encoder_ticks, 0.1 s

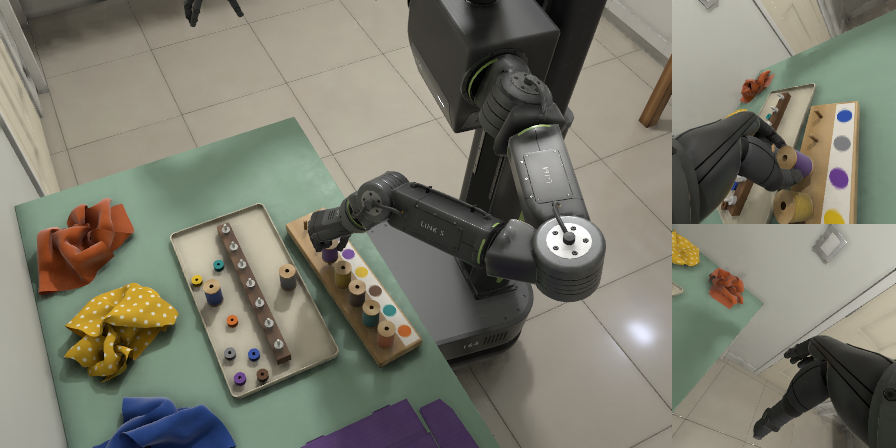R joints -18 127 22 119 91 -47 54, 494 -281 248, 0 0 -100, 100 0 0, 81, tips 13 -10 103, 18 89 104, 3 90 105, -11 90 102, -24 88 86. L joints 103 82 -116 138 61 -48 36, 403 232 89, 0 0 -100, -87 49 0, 15, tips 12 -19 105, 13 -55 106, 5 -37 53, -8 -35 48, -18 -35 43. Torso joints 608. Base. Camera 594 910 1065, -18 -58 -79, -96 29 0
1841,3494,2299,3406,3082,1514,2659,81,13,-10,103,18,89,104,3,90,105,-11,90,102,-24,88,86,3222,2983,729,3614,2739,1501,2457,15,12,-19,105,13,-55,106,5,-37,53,-8,-35,48,-18,-35,43,608,0,0,2048

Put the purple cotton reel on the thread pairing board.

1841,3494,2299,3406,3082,1514,2658,81,13,-10,103,18,89,104,3,90,105,-11,90,102,-24,88,86,3255,2976,676,3612,2717,1517,2473,0,15,-39,99,15,-38,100,5,-38,52,-8,-36,47,-18,-35,42,608,0,0,2048
